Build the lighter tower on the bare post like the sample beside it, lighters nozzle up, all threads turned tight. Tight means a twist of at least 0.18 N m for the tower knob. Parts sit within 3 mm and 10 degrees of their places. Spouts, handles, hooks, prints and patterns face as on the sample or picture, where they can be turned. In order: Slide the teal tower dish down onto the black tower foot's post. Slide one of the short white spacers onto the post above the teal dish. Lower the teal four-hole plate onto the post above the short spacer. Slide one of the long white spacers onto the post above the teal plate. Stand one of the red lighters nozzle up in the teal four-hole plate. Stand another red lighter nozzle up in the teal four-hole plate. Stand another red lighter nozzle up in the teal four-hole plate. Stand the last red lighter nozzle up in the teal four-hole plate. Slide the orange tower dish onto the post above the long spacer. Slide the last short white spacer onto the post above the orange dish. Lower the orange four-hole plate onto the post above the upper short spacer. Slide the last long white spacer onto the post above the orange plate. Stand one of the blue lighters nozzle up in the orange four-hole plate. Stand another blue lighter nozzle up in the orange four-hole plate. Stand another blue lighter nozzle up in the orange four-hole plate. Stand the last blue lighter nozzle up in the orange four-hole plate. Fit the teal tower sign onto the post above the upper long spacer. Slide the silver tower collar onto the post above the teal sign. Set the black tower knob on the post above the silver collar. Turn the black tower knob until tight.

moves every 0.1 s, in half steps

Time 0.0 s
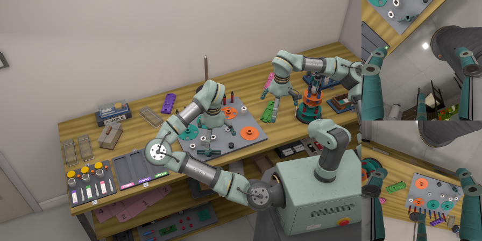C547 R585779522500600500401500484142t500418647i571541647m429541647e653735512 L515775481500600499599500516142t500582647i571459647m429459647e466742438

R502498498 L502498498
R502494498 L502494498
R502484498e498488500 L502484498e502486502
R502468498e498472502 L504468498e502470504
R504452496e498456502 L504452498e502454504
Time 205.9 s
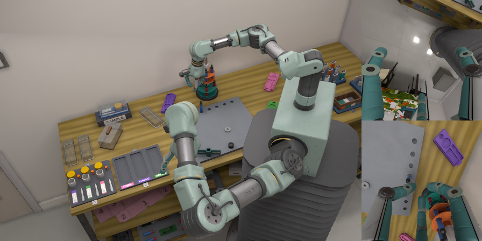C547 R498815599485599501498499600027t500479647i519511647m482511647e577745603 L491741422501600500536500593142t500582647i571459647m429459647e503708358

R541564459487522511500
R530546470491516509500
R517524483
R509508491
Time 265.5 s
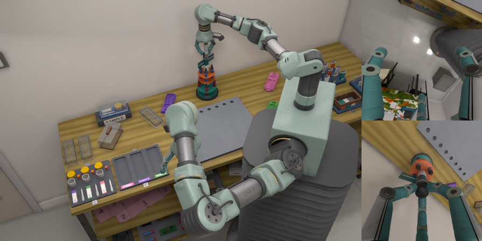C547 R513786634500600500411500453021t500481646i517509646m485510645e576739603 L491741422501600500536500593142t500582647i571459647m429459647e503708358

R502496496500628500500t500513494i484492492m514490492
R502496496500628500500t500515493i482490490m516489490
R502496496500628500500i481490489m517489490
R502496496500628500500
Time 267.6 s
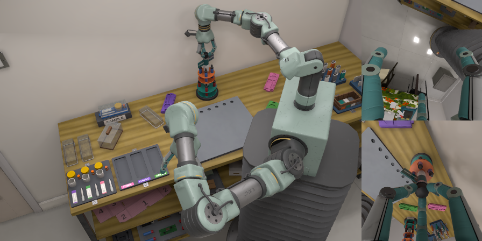C547 R513786634500600500567500574022t500481646i517510646m484511646e577729602 L490741422501600500536500593142t500582647i571459647m429459647e503708358

R502496498500486500500t500503499i497498499m503498499
R502496498500448500500t500499500i501500500m499500500
R502496498500408500500t500498500i502501500m499501500
R504498498500380500500t500497500i503501500m498502500
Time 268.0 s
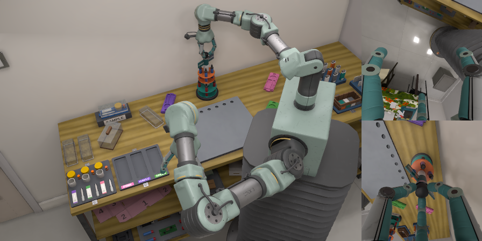C547 R513786634500600500535500594027t500479646i519511647m482511646e577730602 L491741422501600500536500593142t500582647i571459647m429459647e503708358

R504498498500372500500t500496500i504502500m497503500
R502498496500370500500t500494500i505502500m495503500
R502496498500370500500i504502500
R502496498500370500500m497501500
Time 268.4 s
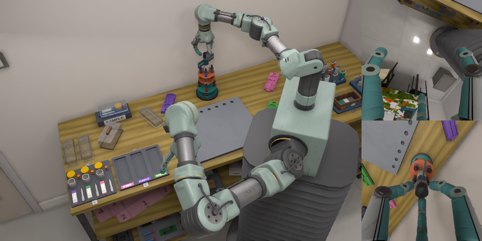C547 R513786634500600500456500590038t500473646i523513647m477514646e577733603 L490741422501600500536500593142t500582647i571459647m429459647e503708358

R502498498500370500500m498500500e490512497
R502498496500370500500
R502496496500370500500
R502496496500370500500
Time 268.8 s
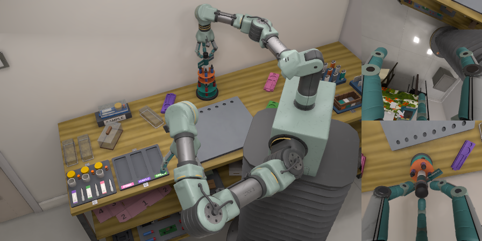C547 R513786634500600500404500529039t500473646i524514647m476514646e577736603 L490741422501600500536500593142t500582647i571459647m429459647e503708358

R502496498500370500500
R502498498500370500500
R502498498500370500500
R502498498502370500500
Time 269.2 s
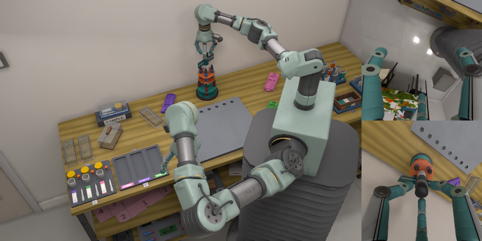C547 R513786634500600500414499450039t500473646i524514647m476514646e576739603 L490741422501600500536500593142t500582647i571459647m429459647e503708358

R502496498502370500500
R502496496502370500500
R502496496500370500500
R502498498500370500500
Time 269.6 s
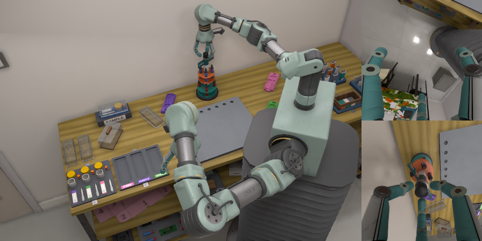C547 R513786634500600500478500402039t500473646i524514647m476514646e575742602 L491741422501600500536500593142t500582647i571459647m429459647e503708358

R502498498500370500500
R502498498500370500500
R502496496502370500500
R502496496502370500500
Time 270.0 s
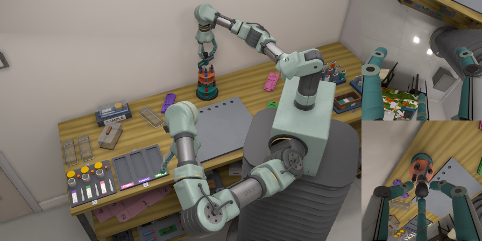C547 R513786634500600500556500417039t500473646i524514647m476514646e574745602 L490741422501600500536500593142t500582647i571459647m429459647e503708358

R502496496502376500500
R502496498500414500500
hold
hold
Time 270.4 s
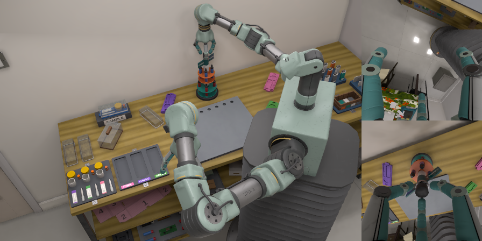C547 R513786634500600500588500453039t500473646i524514647m476514646e573747601 L490741422501600500536500593142t500582647i571459647m429459647e503708358

hold
R504498496500502500500t500504500i496498500m503498500
R504498496500506500500m504498500
R504498496500518500500t500504500i496498500m504498500
R502496498500534500500t500504500i495498500m504498500
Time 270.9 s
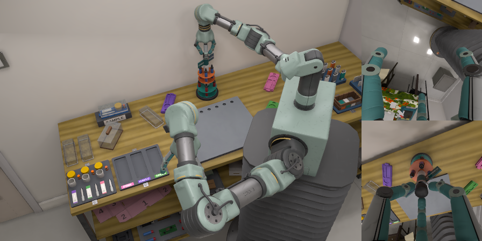C547 R514787634500600500586500449032t500476646i521512647m479512646e573747601 L491741422501600500536500593142t500582647i571459647m429459647e503708358

R502496498500566500500t500504500i496498500m504497500
R502496498500598500500t500504500i496498500m504497500
R504496496500620500500t500505498i492495497m507496497
R504496496500628500500t500511494i484491491m514492492
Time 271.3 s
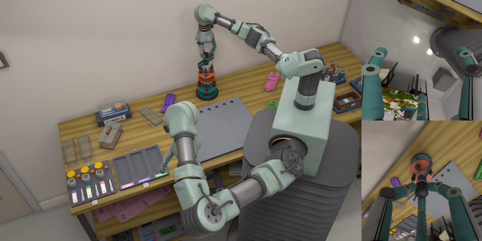C547 R513786634500600500548500412024t500479647i518510647m483510647e574745602 L490741422501600500536500593142t500582647i571459647m429459647e503708358

R504496498500628500500t500513494i483491490m515491491
R502496498500628500500t500511495i486493492m513493493
R502494498500628500500t500511495m513492493
R504494496502628500500i486493492
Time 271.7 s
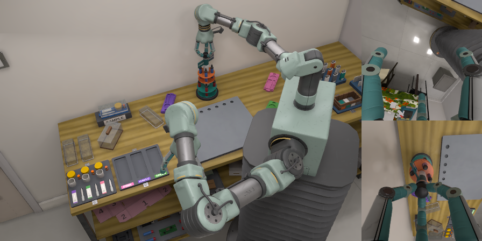C547 R513787634500600500470500405022t500480646i516509646m484510646e575742602 L490741422501600500536500593142t500582647i571459647m429459647e503708358

R504494498502628500500
R504494498500628500500
R504494496500628500500t500513494i483490491m516490491
R504494496500628500500t500516492i480489488m519488488
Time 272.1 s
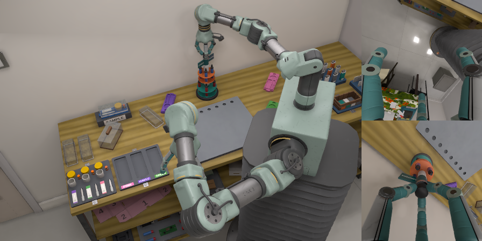C547 R513787634500600500411500455022t500481646i516510646m483510646e576739603 L490741422501600500536500593142t500582647i571459647m429459647e503708358

R502494496500628500500t500517491i478487486m521487486
R504494496500628502500
R504494496500628502500m521487487e494478500
R504494496500628500500
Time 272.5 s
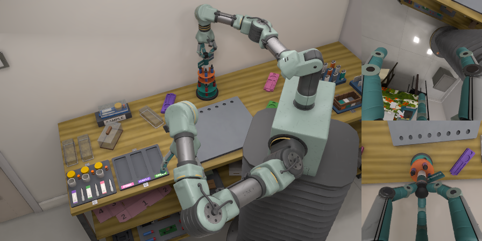C547 R513787634500600500406500534022t500481645i516510646m484510645e577736603 L490741423501600500536500593142t500582647i571459647m429459647e503708358

R502494496500628500500
R502494496500628500500
R502494496500628500500
R502494496500628500500t500515492i479488487m519487488
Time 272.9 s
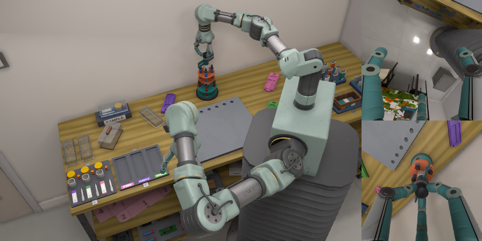C547 R513787634500600500459500591022t500481645i516509646m484510645e577733603 L490741422501600500536500593142t500582647i571459647m429459647e503708358

R504494496500628500500t500517491i477487485m521486486
R504494496500628500500
R504494496500628500500
R502494496500622500500
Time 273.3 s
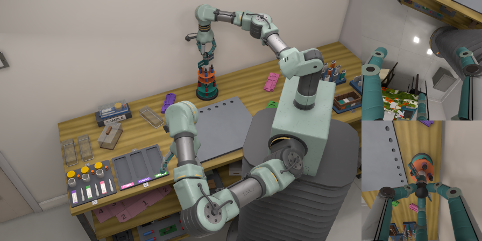C547 R513787634500600500537500593021t500481645i516509646m484510645e577730603 L490741423501600500536500593142t500582647i571459647m429459647e503708358

R502494496500584500500
hold
R502494496500510500500t500512494i483491490m515490491
Rt500512495i484491491m514490492
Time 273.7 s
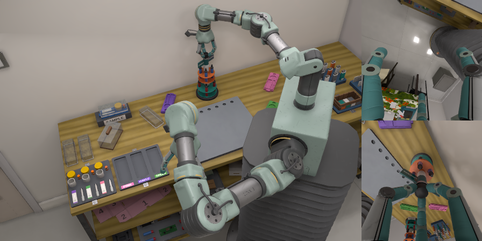C547 R513787634500600500569500573022t500481645i516509646m484509645e577729602 L491741423501600500536500593142t500582647i571459647m429459647e503708358

hold
Rt500513494i483491490m515490491
hold
R502494496502498500500t500507497i491495496m508495496
R502494496502494500500t500499500i500499500m501500500
R502494496500468500500t500498500i501501500m499501500
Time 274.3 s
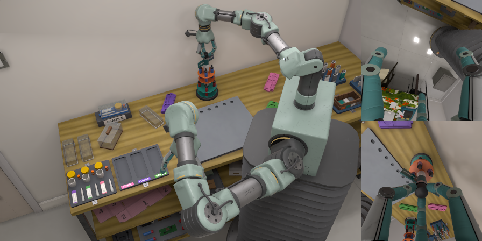C547 R513787634500600500567500574025t500479646i517510646m482510646e577729602 L491741422501600500536500593142t500582647i571459647m429459647e503708358

R502496496500428500500t500497500i502501500m498501500
R502496496500392500500t500497500i503501500m497502500
R502498496500374500500t500496500i505502500m495503500
R504498498500370500500t500496500i505502500e494510498
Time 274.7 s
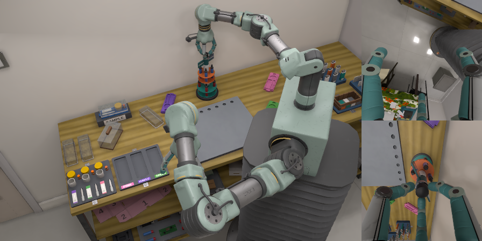C547 R513786634500600500507500600033t500475646i521512646m479512646e577731603 L490741422501600500536500593142t500582647i571459647m429459647e503708358

R504498498500370500500i504502500m497502500
R504496498500370500500
R502496498500370500500
R502496498500370500500
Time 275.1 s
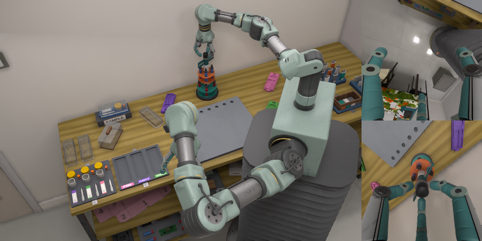C547 R514786634500600500432500574038t500473646i524514646m477513646e577733603 L491741422501600500536500593142t500582647i571459647m429459647e503708358

R502498496500370500500
R502498496500370500500m499501500
R502498498500370500500
R500496498500370500500t500499500
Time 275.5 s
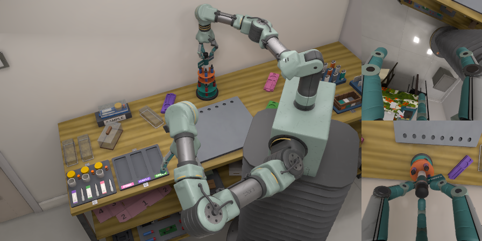C547 R514787634500600500400500501039t500473646i524514646m476514646e577737603 L490741422501600500536500593142t500582647i571459647m429459647e503708358

R502496498502370500500
R502498496502370500500
R502498496500370500500
R502498498500370500500
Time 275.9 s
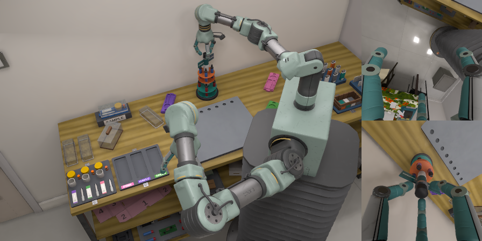C547 R514787634500600500431500427040t500472646i524514646m476514646e576740603 L491741422501600500536500593142t500582647i571459647m429459647e503708358

R502496498500370500500
R502496498500370500500
R502496498500370500500
R502498498502372500500
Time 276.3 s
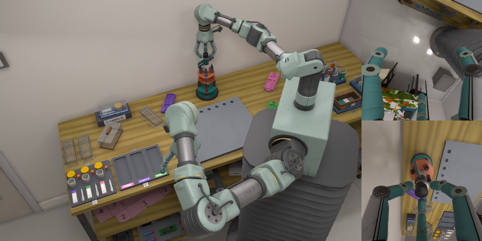C547 R514786634500600500506500400040t500472646i524514646m476514646e575743602 L490741422501600500536500593142t500582647i571459647m429459647e503708358

R502498498502372500500
R502496496500370500500
R502496496500370500500
R502496496500394500500
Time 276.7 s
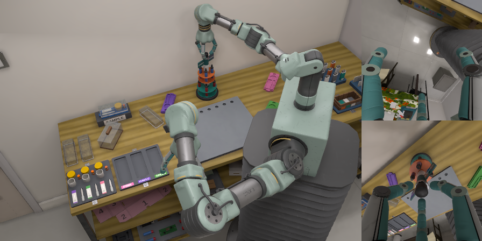C547 R513787634500600500576500436040t500472646i524514646m476514646e574746601 L490741422501600500536500593142t500582647i571459647m429459647e503708358

R502498498500438500500
hold
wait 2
Rt500503500i497498500m503498500
R502496496502506500500t500510500i496498500m508495500
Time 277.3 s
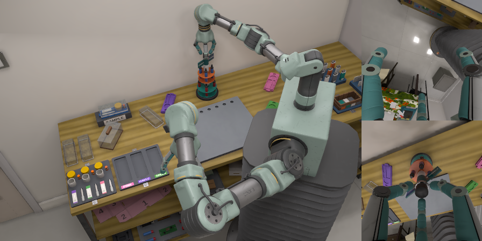C547 R513787634500600500587500450039t500473646i524513646m476514646e573747601 L490741422501600500536500593142t500582647i571459647m429459647e503708358

R502496496502518500500i496498500
R504496498500534500500t500504500i496498500m504498500
R504496498500568502500t500498500i496498500m503499500
R504496498500600502500t500501500i498499500m499500500
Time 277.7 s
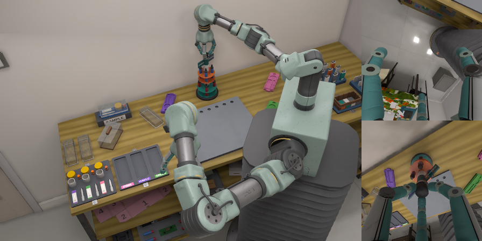C547 R513787634500600500575500433026t500479647i519511647m482511646e574746601 L490741422501600500536500593142t500582647i571459647m429459647e503708358

R504496498500620500500t500509497i491495496m509494496
R502496498500626500500t500516493i483490490m518489490
R502498498500628500500t500522489i476486484m526485483
R502496496500628500500t500519490i479488486m523486485
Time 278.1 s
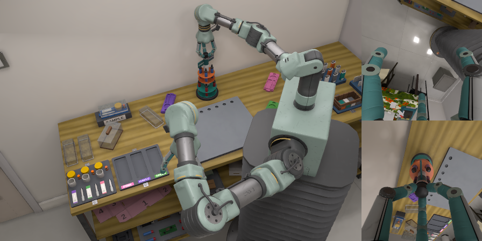C547 R513787634500600500507500400022t500481646i517509645m485510646e575743602 L490741422501600500536500593142t500582647i571459647m429459647e503708358

R504496496500628500500t500517491i480489488m520486487
R504496496500628500500t500517492i481490489m519487488
R504496496500628500500
R504496496500628500500t500516492m519487488
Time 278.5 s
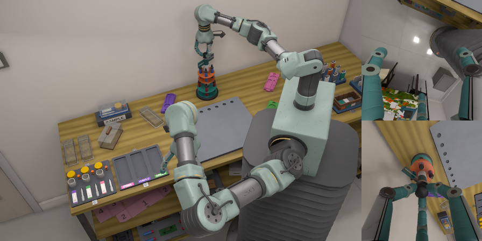C547 R513787634500600500433500426022t500481646i516510645m485510646e576741602 L490741423501600500536500593142t500582647i571459647m429459647e503708358

R504496496500628500500i482490490
R504496496500628500500i483490490m518487488
R504496496500628502500
R502496496500628502500e496480498
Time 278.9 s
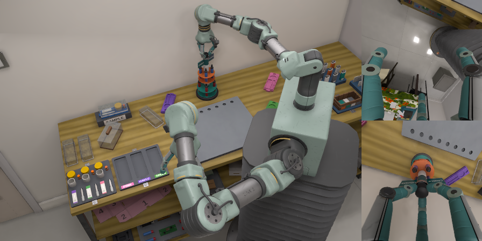C547 R513787634500600500400500497022t500481646i516510645m484510646e577738603 L490741422501600500536500593142t500582647i571459647m429459647e503708358

R502496496500628500500
R502496496500628500500
R502496496500628500500i482490489m519486488
R502496496500628500500
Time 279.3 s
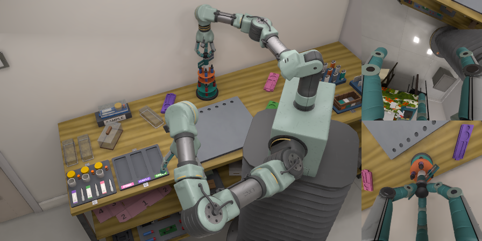C547 R513787634500600500429500570022t500481646i517510645m485511646e577734603 L490741422501600500536500593142t500582647i571459647m429459647e503708358

R502496496500628500500
R502496496500628502500
R502496496500628502500
R502496496500628502500
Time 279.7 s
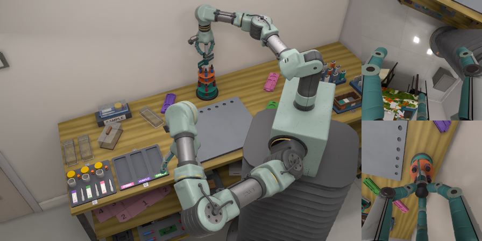C547 R514787634500600500501500600022t500481646i517510645m485510646e577732603 L491741422501600500536500593142t500582647i571459647m429459647e503708358

R502496496500628500500
R502496496500620500500
R502496496500584500500
hold
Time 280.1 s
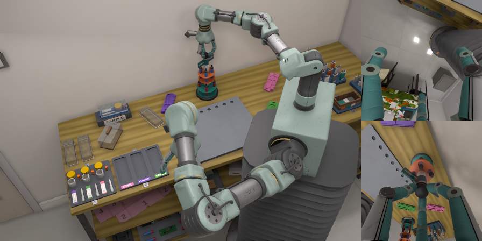C547 R513787634500600500567500574022t500481646i517510645m485510646e577730602 L490741422501600500536500593142t500582647i571459647m429459647e503708358

hold
hold
R502494496500496500500t500513494i485492492m515489491
R502494496500486500500t500504498i495497498m505496498
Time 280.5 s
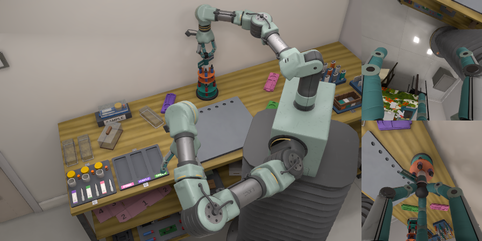C547 R513787634500600500570500571022t500481646i517510645m485510646e577729602 L491741422501600500536500593142t500582647i571459647m429459647e503708358

R502496496500448500500t500499500i501500500m499500500
R502496496500408500500t500498500i502501500m498501500e490504497
R502496496500380500500t500497500i503501500m498502500
R502496498502372500500t500496500i503501500m497502500
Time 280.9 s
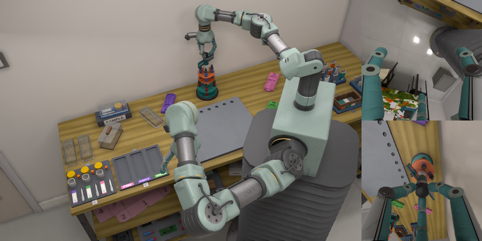C547 R514787634500600500530500595027t500478646i519512646m482511646e577730602 L491741422501600500536500593142t500582647i571459647m429459647e503708358

R502498498502370500500t500495500i505502500m495503500
R504498498500370500500t500495500i504502500m495502500
R502498498500370500500
R502498498500372500500i501501501
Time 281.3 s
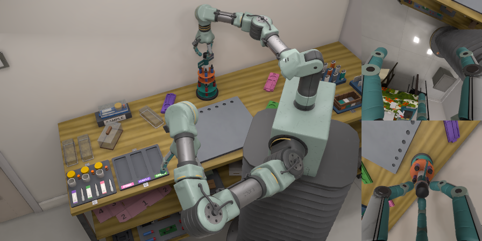C547 R514787634500600500460500592037t500473646i523513646m478514646e577733603 L490741422501600500536500593142t500582647i571459647m429459647e503708358

R502496498500372500500
R502496498500370500500m499500500
R502498498500370500500
R502498498500370500500
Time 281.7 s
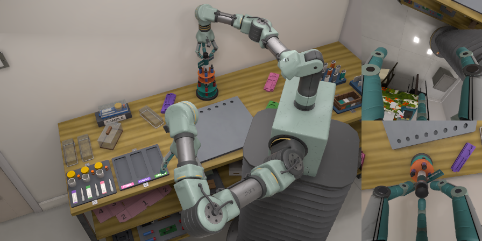C547 R513787634500600500403500524040t500472646i524514647m476514646e577736603 L491741422501600500536500593142t500582647i571459647m429459647e503708358

R502498498500370500500
R502496498502370500500
R502496496502370500500
R502496496500372500500
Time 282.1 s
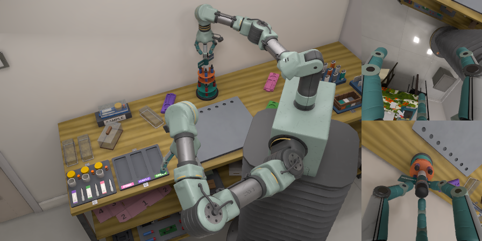C547 R514787634500600500416500446040t500472646i524514647m476514646e576740603 L490741422501600500536500593142t500582647i571459647m429459647e503708358

R502496496500372500500
R502498498500370500500
R502498498502370500500
R502498498502370500500
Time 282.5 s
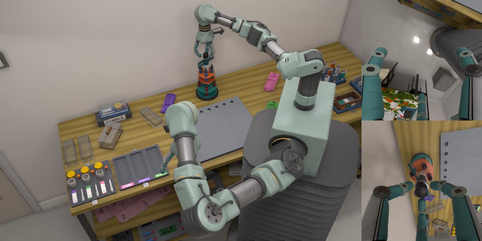C547 R513787634500600500482500402040t500472646i524514647m476514646e575743602 L490741422501600500536500593142t500582647i571459647m429459647e503708358

R502496498500370500500
R502496496500370500500
R502496496500372500500
R502498496502378500500
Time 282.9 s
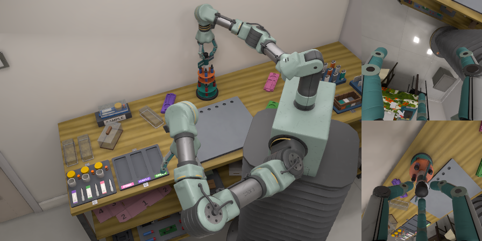C547 R513787634500600500559500419040t500472646i524514647m476514646e574746602 L490741422501600500536500593142t500582647i571459647m429459647e503708358

R502496498500416500500
R504496498500458500500
R504496498
hold
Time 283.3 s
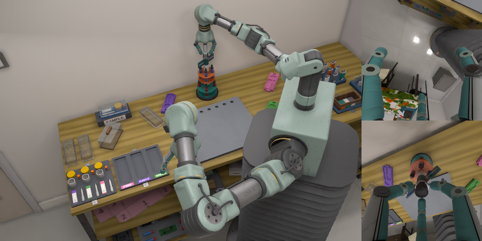C547 R514787634500600500585500447040t500472646i524514647m476514646e573747601 L490741422501600500536500593142t500582647i571459647m429459647e503708358

hold
R502496498500504500500t500503501i496497500m503498501
R502496498500506500500t500509501i495497500m508495501
R500496498500518500500t500504500m504497500
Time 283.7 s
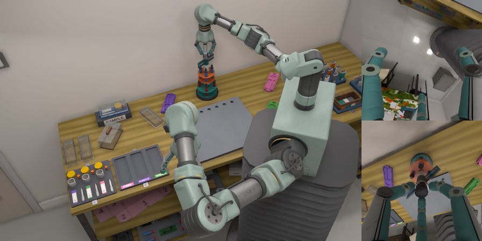C547 R514787634500600500583500445030t500478647i521512647m480512647e573747601 L490741422501600500536500593142t500582647i571459647m429459647e503708358

R500498498500534500500t500506500i495497500m506497500
R502498498500568500500t500504499i496497499m505497498
R504498496502598500500t500511495i487492493m514492493
R504496496502620500500t500517491i479489487m521487487
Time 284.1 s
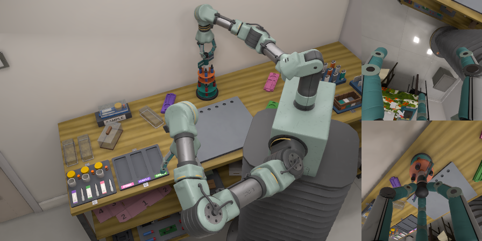C547 R513787634500600500550500414023t500480646i518509646m484510646e574746601 L490741422501600500536500593142t500582647i571459647m429459647e503708358

R504496498500626500500t500516492i480491489m519488489
R502494498500628502500t500514493i482492490m517489490
R502494496500628500500t500514493i481492490
R502494496500628500500m518488489
